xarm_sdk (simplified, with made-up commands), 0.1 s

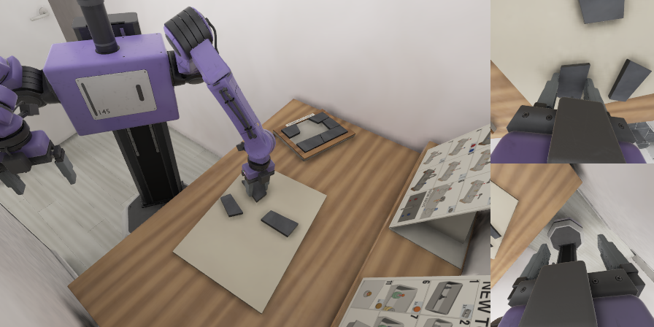R 446 -155 1073, 0 0 -100, 0 -100 0, 94. L 405 367 807, 0 0 -100, 18 -98 0, 50. Base. Camera 953 143 1564, -65 21 -73, 30 95 2
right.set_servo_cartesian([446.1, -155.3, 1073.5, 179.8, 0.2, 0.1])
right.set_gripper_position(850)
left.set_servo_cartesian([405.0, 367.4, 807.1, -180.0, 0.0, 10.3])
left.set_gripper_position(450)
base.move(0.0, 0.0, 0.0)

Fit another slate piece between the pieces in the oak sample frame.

right.set_servo_cartesian([446.1, -155.0, 1073.5, 179.8, 0.2, 0.1])
left.set_servo_cartesian([397.7, 375.8, 832.4, -180.0, 0.0, 12.8])
left.set_gripper_position(360)
